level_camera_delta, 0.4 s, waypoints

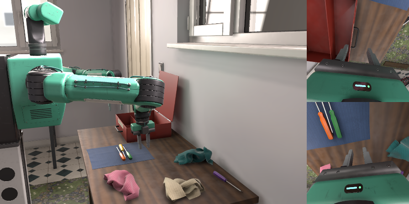R -54 531 1287, 5 100 2, 94 -5 35, 31. L -244 434 1672, 0 100 0, -94 0 -34, 60. Base. Camera 618, 0 23 97, 100 2 0

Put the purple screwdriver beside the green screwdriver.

R622489432502499495503 L500500500 B500500500
